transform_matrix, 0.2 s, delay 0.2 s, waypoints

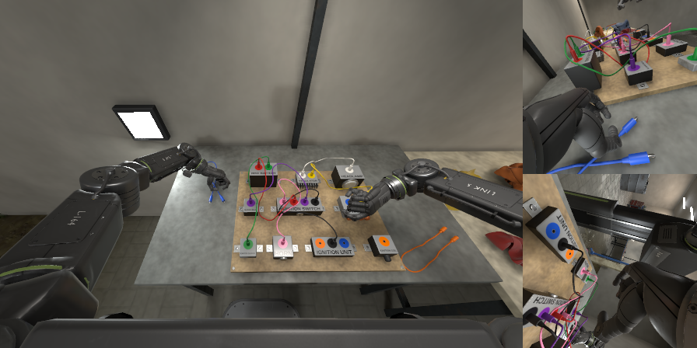R 398 -244 167, 38 78 -50, -90 44 0, 31, tips 13 9 91, 13 69 92, 5 36 62, -8 34 55, -18 33 50. L 546 170 17, -39 -12 -91, -28 96 0, 7, tips 14 -26 90, 15 -53 91, 6 -37 62, -8 -34 55, -18 -33 50. Base. Head 0 50. Camera 131 -1 621, 64 0 -77, 0 -100 0
right matrix: -0.223 -0.898 0.378 0.398 -0.451 0.439 0.777 -0.244 -0.865 0.002 -0.502 0.167; gripper: 0.031; thumb: 0.013 0.009 0.091; index: 0.013 0.069 0.092; middle: 0.005 0.036 0.062; ring: -0.008 0.034 0.055; little: -0.018 0.033 0.050
left matrix: -0.877 -0.278 -0.391 0.546 -0.253 0.960 -0.116 0.170 0.407 -0.003 -0.913 0.017; gripper: 0.007; thumb: 0.014 -0.026 0.090; index: 0.015 -0.053 0.091; middle: 0.006 -0.037 0.062; ring: -0.008 -0.034 0.055; little: -0.018 -0.033 0.050
base: 0.000 0.000 0.000
head: 0.001 0.873

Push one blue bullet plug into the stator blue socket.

right matrix: -0.224 -0.893 0.390 0.398 -0.445 0.450 0.775 -0.245 -0.867 0.000 -0.498 0.167; gripper: 0.032; index: 0.013 0.070 0.091; middle: 0.005 0.037 0.062; little: -0.018 0.033 0.049
left matrix: -0.799 -0.425 -0.424 0.533 -0.374 0.905 -0.203 0.169 0.470 -0.003 -0.883 0.009; gripper: 0.006; thumb: 0.014 -0.025 0.090; index: 0.015 -0.054 0.092; middle: 0.006 -0.036 0.062; ring: -0.008 -0.033 0.055
head: -0.002 0.874
